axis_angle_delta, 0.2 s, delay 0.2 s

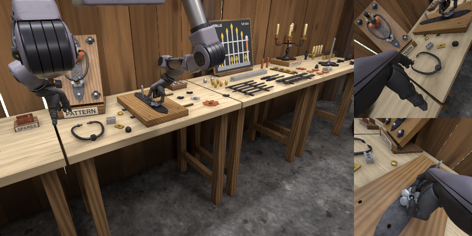R 278 -237 879, -13 22 -97, 95 32 -5, 9, tips 15 29 109, 22 60 110, 5 45 62, -12 43 55, -28 40 51. L 160 220 974, 0 0 -100, -88 48 0, 96, tips 15 12 123, 26 -105 124, 5 -106 125, -16 -106 122, -40 -102 103. Base. Camera -742 254 1323, 77 -47 -43, -53 -85 -3

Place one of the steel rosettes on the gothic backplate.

right position: 0.0 0.0 -1.0; gripper: 0.0; thumb: 0.3 1.3 -0.6; index: -0.1 -1.2 -0.7; middle: 0.0 0.0 0.0; ring: 0.0 0.0 0.0; little: 0.0 0.0 0.0
left position: 0.0 0.0 0.0
base: 0.0 0.0 0.0
